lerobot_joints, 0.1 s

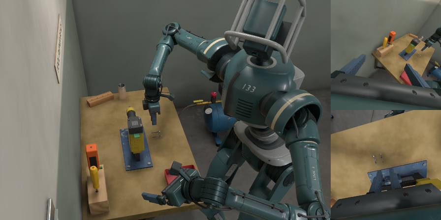R joints 85 85 -108 130 -106 73 -117, 300 -338 118, -1 0 -100, 26 97 0, 20. L joints 48 55 -31 102 105 -64 -36, 517 188 337, 35 -80 -50, -92 -40 1, 110. Torso joints 417. Base. Camera 808 826 1147, -35 -71 -61, -89 45 -1
{"right_j1.pos": 84.6, "right_j2.pos": 84.9, "right_j3.pos": -108.2, "right_j4.pos": 130.1, "right_j5.pos": -105.8, "right_j6.pos": 72.8, "right_j7.pos": -117.1, "right_grip.pos": 18, "left_j1.pos": 47.9, "left_j2.pos": 55.2, "left_j3.pos": -31.3, "left_j4.pos": 102.2, "left_j5.pos": 104.9, "left_j6.pos": -64.5, "left_j7.pos": -35.7, "left_grip.pos": 100, "t1.pos": 417.0, "forward.pos": 0.0, "left.pos": 0.0, "turn_left.pos": 0.0}

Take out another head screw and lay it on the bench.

{"right_j1.pos": 91.3, "right_j2.pos": 80.7, "right_j3.pos": -105.6, "right_j4.pos": 129.6, "right_j5.pos": -98.7, "right_j6.pos": 79.2, "right_j7.pos": -115.1, "right_grip.pos": 18, "left_j1.pos": 47.7, "left_j2.pos": 55.2, "left_j3.pos": -31.3, "left_j4.pos": 102.2, "left_j5.pos": 104.9, "left_j6.pos": -64.4, "left_j7.pos": -35.9, "left_grip.pos": 100, "t1.pos": 418.0, "forward.pos": -0.1, "left.pos": 0.0, "turn_left.pos": 0.0}
